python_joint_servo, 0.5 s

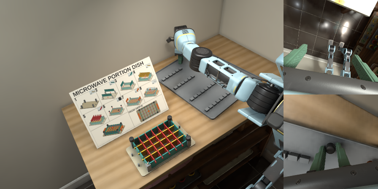R joints 152 86 68 35 -99 -86 -63, -71 -864 20, 0 0 -100, -85 -52 0, 26. L joints 155 46 -90 117 -57 101 -106, 387 193 248, 0 0 -100, 0 -100 0, 110. Torso joints 357. Base. Camera 736 -4 905, -35 -62 -70, -80 59 -13
right.servo_j([2.661, 1.501, 1.190, 0.612, -1.735, -1.498, -1.091])
right.gripper.move(0.026)
left.servo_j([2.704, 0.811, -1.562, 2.041, -0.993, 1.766, -1.852])
left.gripper.move(0.110)
torso.move(0.357)
base.move(0.000, 0.000, 0.000)

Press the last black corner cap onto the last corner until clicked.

right.servo_j([2.638, 1.502, 1.207, 0.612, -1.729, -1.500, -1.091])
right.gripper.move(0.000)
